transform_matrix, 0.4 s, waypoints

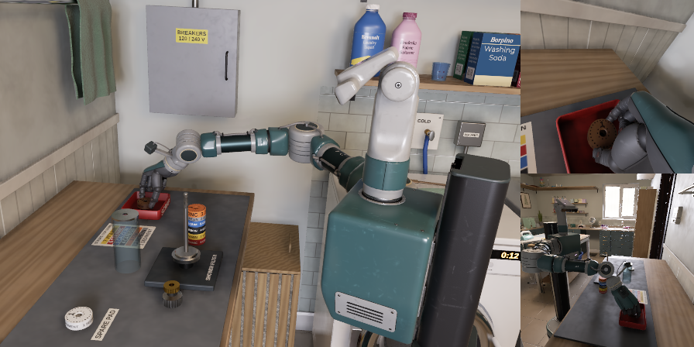R 741 -178 39, 12 30 -94, 92 -38 0, 26, tips 15 19 124, 14 74 125, 7 45 63, -10 43 56, -22 42 51. Base. Camera -74 754 580, 41 -84 -34, -89 -45 5
matrix: 0.363 0.924 0.122 0.741 0.872 -0.383 0.304 -0.178 0.328 -0.004 -0.945 0.039; gripper: 0.026; thumb: 0.015 0.019 0.124; index: 0.014 0.074 0.125; middle: 0.007 0.045 0.063; ring: -0.010 0.043 0.056; little: -0.022 0.042 0.051
base: 0.000 0.000 0.000

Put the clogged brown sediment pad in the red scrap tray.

matrix: 0.363 0.924 0.123 0.741 0.872 -0.383 0.304 -0.178 0.328 -0.003 -0.945 0.032; gripper: 0.010; thumb: 0.019 0.058 0.110; index: 0.021 0.036 0.111; ring: -0.010 0.042 0.056; little: -0.021 0.041 0.051
